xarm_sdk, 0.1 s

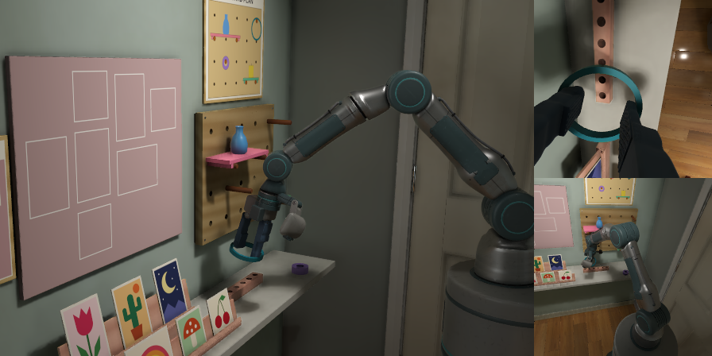R 569 382 151, 18 15 -97, -98 1 -18, 47. Base. Camera -457 1544 665, 63 -75 -19, -76 -65 2
arm.set_servo_cartesian([568.8, 382.0, 151.2, -169.4, 8.3, -88.7])
arm.set_gripper_position(443)
base.move(0.0, 0.0, 0.0)

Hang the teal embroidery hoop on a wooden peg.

arm.set_servo_cartesian([574.6, 351.4, 179.2, -163.5, 12.5, -94.2])
arm.set_gripper_position(523)
